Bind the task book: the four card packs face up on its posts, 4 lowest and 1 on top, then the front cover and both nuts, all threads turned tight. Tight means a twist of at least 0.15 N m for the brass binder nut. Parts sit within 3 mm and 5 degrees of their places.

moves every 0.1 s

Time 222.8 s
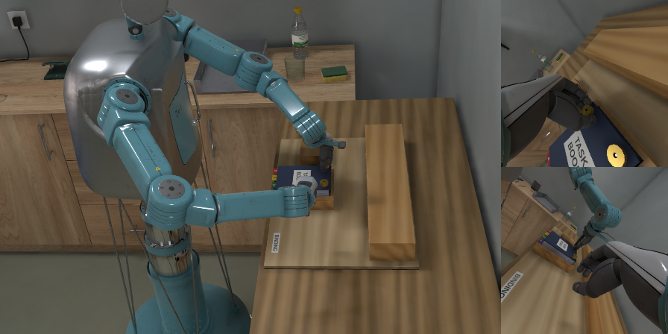C535 R511784603510594533529466589021t515529625i524564626m506565625e436729547 L527801670500600500475500403019t515470624i524435625m506436626e480737704

L502500500500538500500t500497501i500504501m500499500
L500500501500551500500t500496500i500504500
L499500501500556500500t500501500i500506500e514493555
L499500501500557500500i500506499
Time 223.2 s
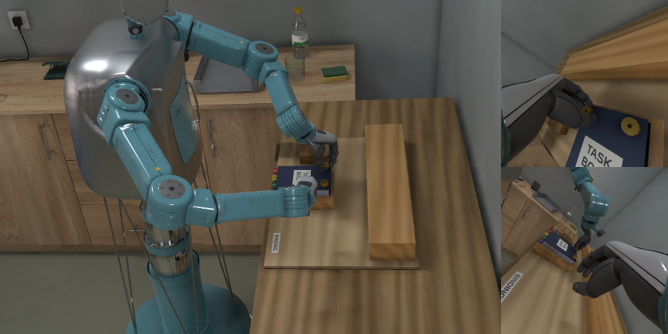C535 R511784603510594533529465589021t515529625i524564626m506565625e436729547 L527800670500600500422500438017t516469625i524440626m506435626e486737723

L500501502500558500500t499494498i499502499m500502499e509483552
L500501501500558500500t500486496i499503498m500505498
L500500501500558501500t501481494i498505498m500508497
L501500501500557500500t501482495i499507498e500481540
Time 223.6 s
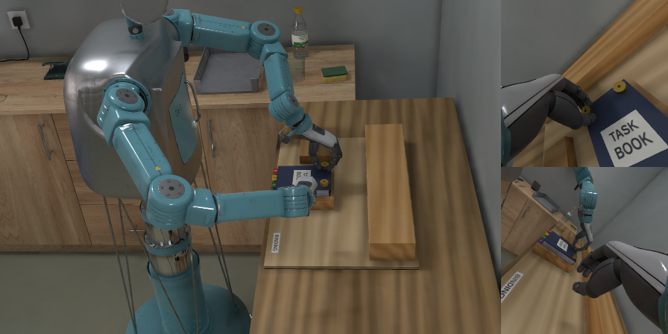C535 R511784603510594533529465589021t515529625i524564626m506565625e436729547 L526801670500600500401500516014t517467624i524441625m507437625e488731743

L502500501500557500500t500483495
L502499501499548500500
L503499501499526500500i498507497
L504499501499508500500
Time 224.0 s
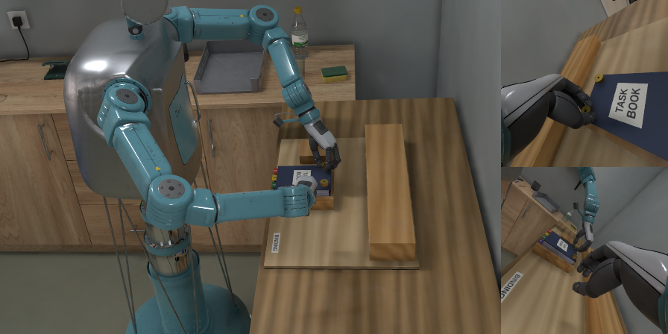C535 R511784603510594533529465589021t515529625i524564626m506565625e436729547 L526801670500600500430500571013t517467625i524441625m507437625e488723751

L504499500
hold
L500500500500500500500
hold
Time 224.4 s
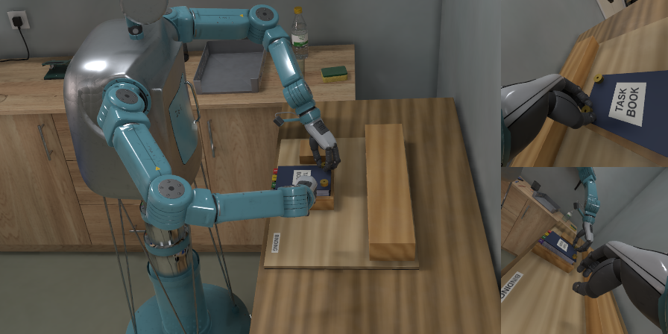C535 R511783603510594533529465589021t515529625i524564626m506565625e436729547 L526801670499600500431500572013t517467625i524441625m507437625e488723751

hold
hold
L502500500500499500500t499486495i499507498
L503500500500495499500t499493498i500503499m500503499
L504499500500488499500t500499500i500499500m500499500
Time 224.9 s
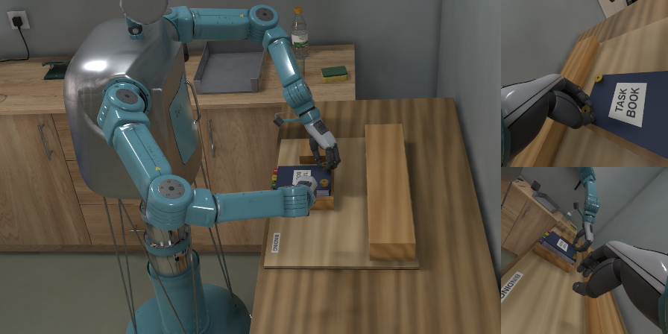C535 R511783603510594533529465589021t515529625i524564626m506565625e436729547 L526801670500600500429500570013t517467625i524441625m507437625e488724751

L503499500500470500500t500501500
L503500500500453500500i499498500m500498500e499519481
L502500500500444499500t500501499i500498500m500497500
L501499499500442499500t501501499i500497500m500496500e500518459
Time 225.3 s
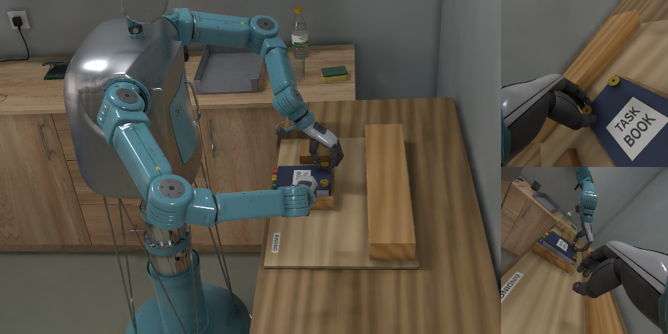C535 R511783603510594533529466589021t515529625i524564626m506565625e436729547 L527801671500600500402500520020t516471625i524438625m507435625e487731744

L500500499500441500500t500505499i500493500m500495500
L501500499500441500500i500494500m500497500
L500500500501442500500t499504500m500499500e492513445
L499500500501443500500t499496500i500503500m500502500
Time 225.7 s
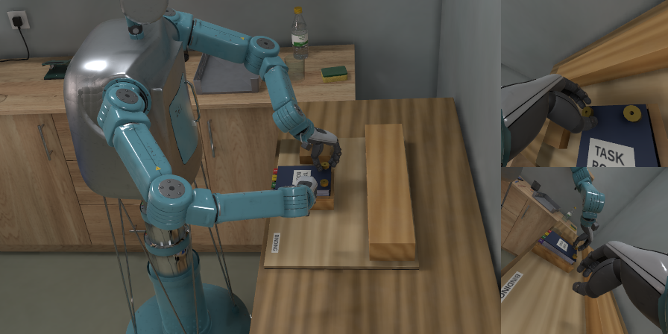C535 R511784603510594533529466589021t515529625i524564626m506565625e436729547 L527801670500600499420499441029t516476624i524432625m507431625e486737724

L499500499501446500500m500504500
L499501499501450500500t499494500i500504500m500504500e486495446
L498500500501467500500t500495500i500504500m500504500
L500498500500490499500t500496500i500504500m500504500
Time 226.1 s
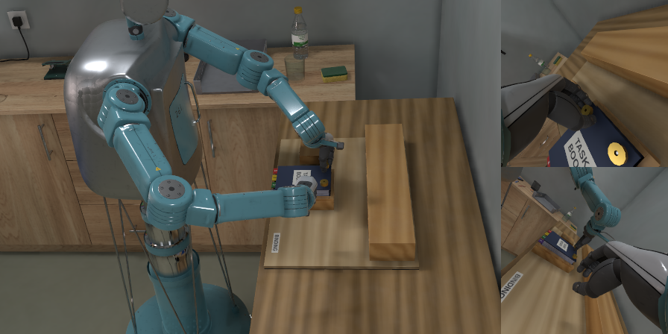C535 R511784603510594533529466589021t515529625i524564626m506565625e436729547 L527801670500600500474500403020t515470624i524436625m507434625e481737704

L501500501500517499500t500496500i500502500m500499500e508498519
L501500501500539499500t500499500i500501500m500501500
L500500501500552500500t500494498i499502499m500503499
L499501501500557501500t501488496i499505498m499507498
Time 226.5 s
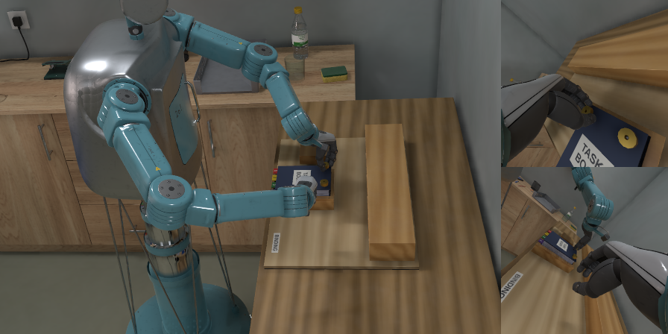C535 R511784603510594533529465589021t515529625i524564626m506565625e436729547 L527800670501600499435500424017t516468625i524438625m507436625e485736718

L500501501501558500500t501485495i499507498m499507497
L500500501500558500500
L501500502500558500500t499486496m500506498e504484551
L501500502500558500500
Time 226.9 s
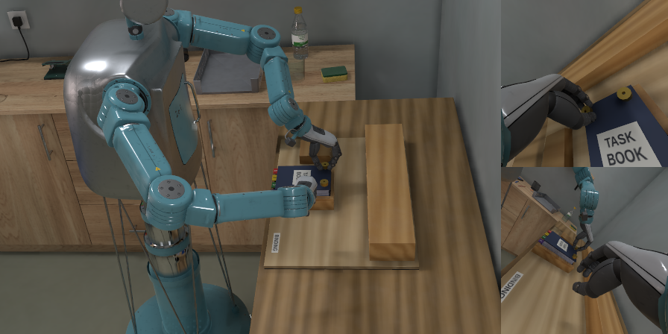C535 R511784603510594533529465589021t515529625i524564626m506565625e436729547 L526801670500600500400500497012t518467624i524441624m506438624e488732739

L501500502500558500500t498486496
L502500502500557500500t497486495e500477528
L503500502500544499500t498492498i500502500m500503499
L504499501499518499500t500499500i500501500m500501500
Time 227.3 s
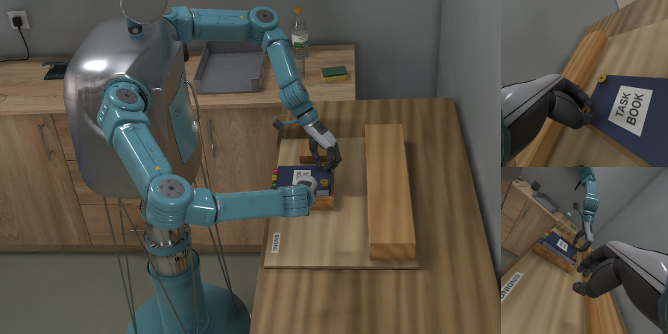C535 R511783603511594533529465589021t515529625i524564626m506565625e436729547 L526801670500600500425500566013t518467624i524441625m506437625e488723750

L503500501499489500500t500501500i500499500m500499500
L503500501500464500500t500501500i500498500m500498500e499516489
L503500501500448500500t499501500i500497500m500497500
L502500500500443499500t500502500i500498500m500497500e501520465
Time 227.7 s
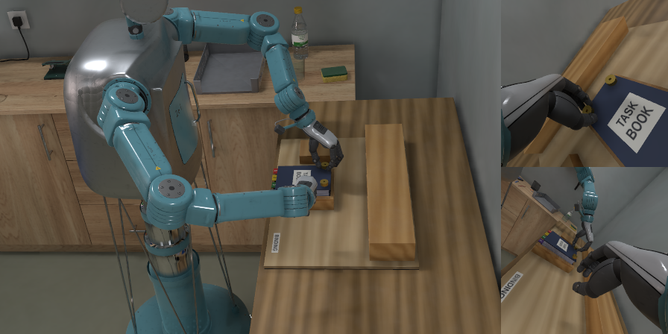C535 R511784603510594533529466589021t515529625i524564626m506565625e436729547 L527801670499600500405499531018t518470625i524439625m506436625e488728746

L501500499500442499500t499504499i500494500m500496500
L501500499501442499500t498505499i500493500
L500500499501442500500i500495500e493514447
L499500499500442500500t498502500
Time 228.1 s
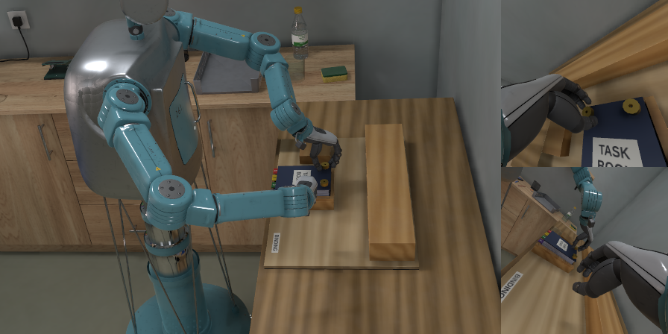C535 R511783603510594533529466589021t515529625i524564626m506565625e436729547 L527801670500600500413500451028t516475624i524432625m506432625e487736727

L500499499500444500500t499495500i500504500m500504500
L500501500500448500500t499495500
L499501500501455500500t500495500
Lt500496500i500504500m500504500
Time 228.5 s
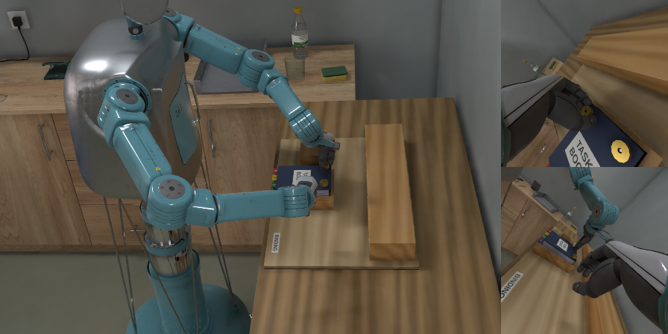C535 R511784603510594533529466589021t515529625i524564626m506565625e436729547 L527801670500600500470500405021t515471624i524436625m506435625e481738706

L499500500500501500500t500497500i500504500m500499500e502497502
L501500501500527500500t500497500i500504500
L501500500500546500500t500497500i500499500
L500500500500555500500t500499500i499500500m500502500e515496554
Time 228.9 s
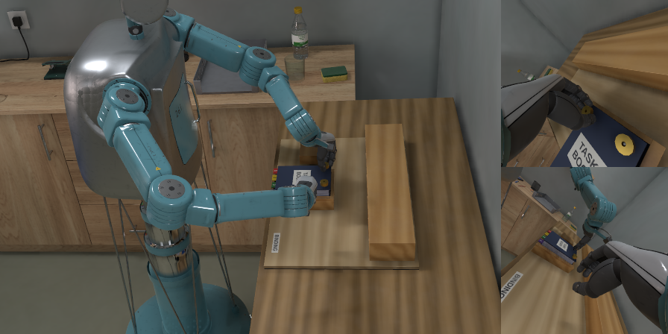C535 R511784603510594533529465589021t515529625i524564626m506565625e436729547 L527800670500600500444500417017t515469624i524439625m506434625e484738714

L499500501500557500500t500493498i499503499m500505499
L500500502500557500500t500487496i499507498m500507498e510486554
L500501502500558500500t500485495i499507498m500507497
L501500501500558500500t500485495i499506498e503482549
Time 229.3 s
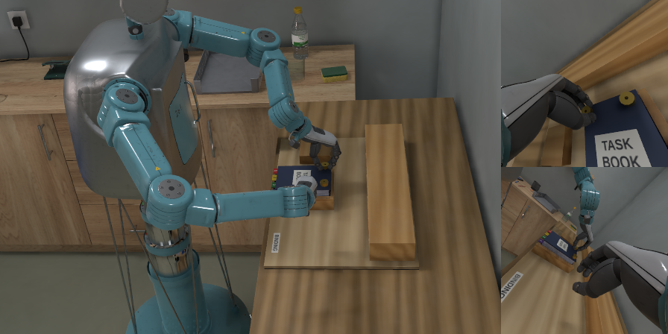C535 R511784603510594533529465589021t515529625i524564626m506565625e436729547 L527801670500600500403500474014t517467624i524441625m506437625e488733736

L501500502500558500500m500506498
L502500502500557500500t499486495
L502500501500555501500t498486495e502475522
L503499501499537500500
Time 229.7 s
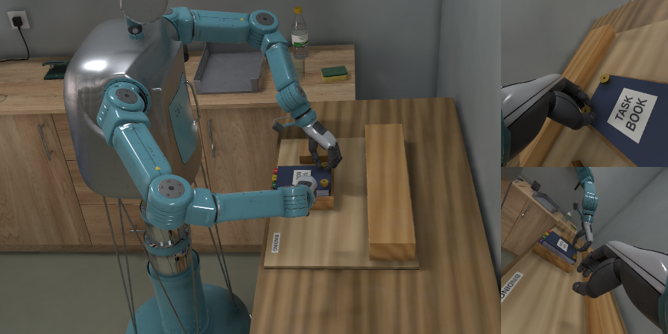C535 R511784603510594533529465589021t515529625i524564626m506565625e436729547 L526801670499600501421499561013t518467624i523441625m506437625e488725750

L504499501499516499500
hold
hold
hold
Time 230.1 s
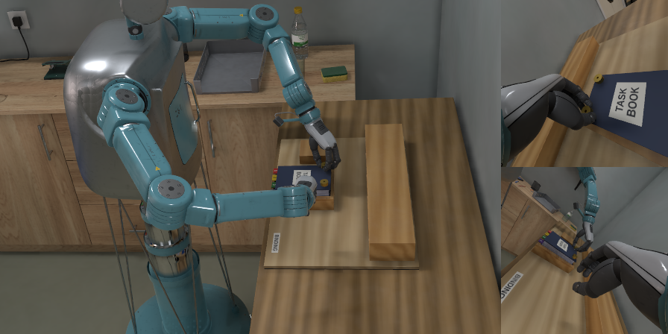C535 R511783603510594533529465589021t515529625i524564626m506565625e436729547 L526801670500600500431500572013t518467624i523441624m506438625e488723751

L500500500500500500500
hold
Lt497486496
hold
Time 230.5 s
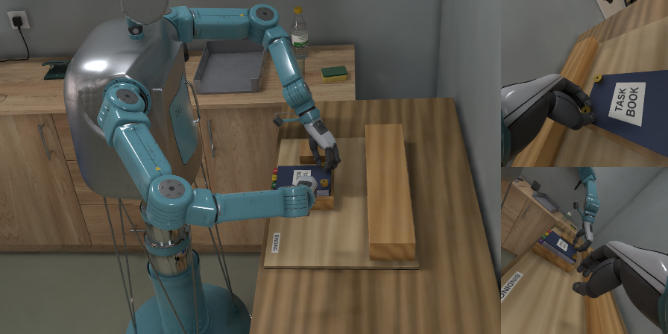C535 R511784603510594533529466589021t515529625i524564626m506565625e436729547 L526801670500600500431500572013t517467624i523441625m506437625e488723751

L502500500500499500500t498491497i499504499m500504498
L503500500500494500500t500497499i500501500m500501500
L504500500500486500500t501500500i500499500m500499500
L503500500500468500500t500501500i500498500m500498500
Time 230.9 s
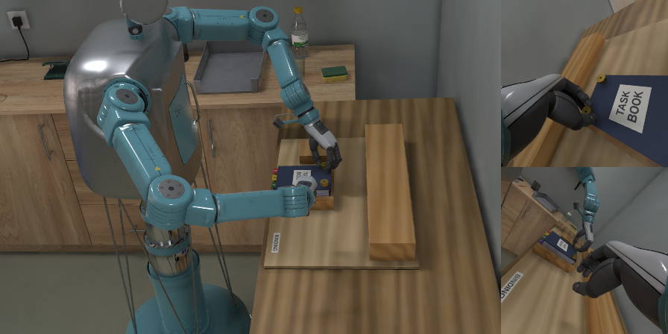C535 R511783603510594533529465589021t515529625i524564626m506565625e436729547 L526801670500600500421500561016t518470624i524440625m506436625e488724751

L503500500500452500500t500501500i500497500m500498500e499520480
L502500500500443499500t500501499i500497500m500497500
L501499499500442499500t501502499i500496500m500497500e500517458
L500500499500442499500i500497500
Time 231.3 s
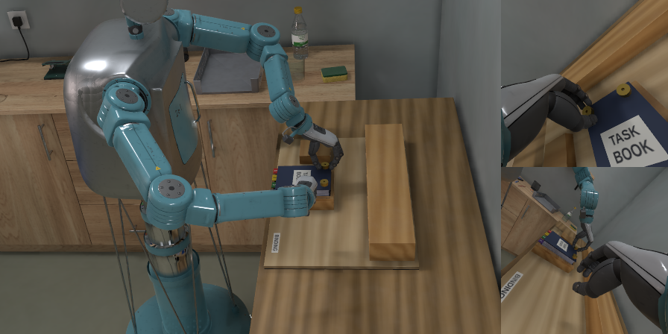C535 R511784603510594533529466589021t515529625i524564626m506565625e436729547 L527800670500600499401500487023t517472624i524436625m506433625e488732739

L500500500500442500500
L500500500500441500500e492513446
L500500500501442500500t498499501i500501501m500503501
L499500499501446500500t497497501i500503501m500504501
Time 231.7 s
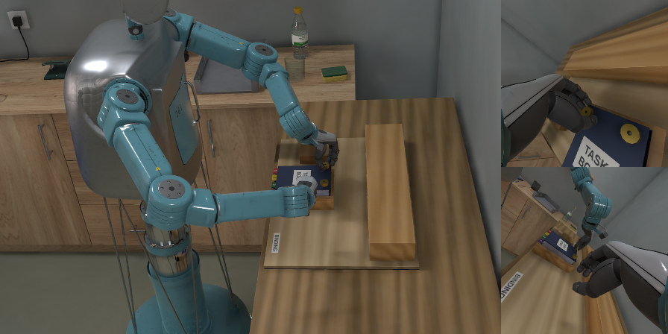C535 R511784603510594533529466589021t515529625i524564626m506565625e436729547 L527800670500600499443499418023t517473624i524435625m506434625e485738718

L498500500501451500500i500504500m500505500e485494448
L498500500501469500500t499495500i500506500m500506500
L500499500500493500500t500495500i500502500m500501500
L501500500500520500500t500499500m500501500e509500522
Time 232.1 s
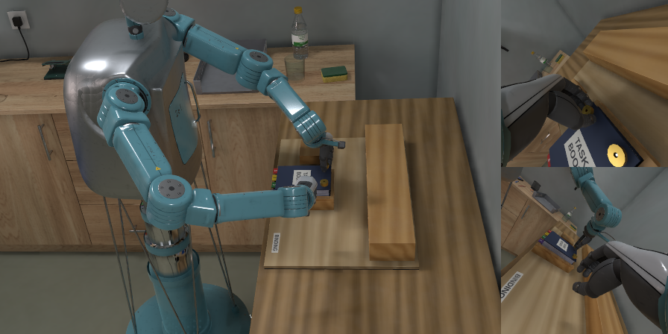C535 R511784603510594533529465589021t515529625i524564626m506565625e436729547 L527800670500600500475500403017t515470625i524438626m506437626e481736704

L501500500500541499500t501494498i499504498m500504498
L500501500500553500500t501488496i499507497m500508496
L500501500500557500500t501484495i499507498m500509496
L500500501500557500500
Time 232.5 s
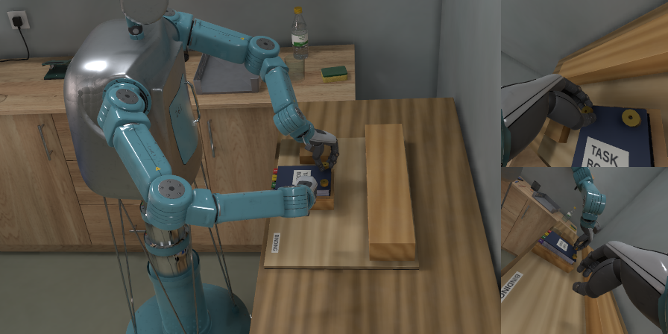C535 R511784603510594533529465589021t515529625i524564626m506565625e436729547 L527801670500600500413500450013t517468624i524441625m506438625e486735724

L500500501500557500500t499485495e507485552
L500500501500558500500i499505498
L501500501500558500500t498486495
L501500501500557500500e500480537
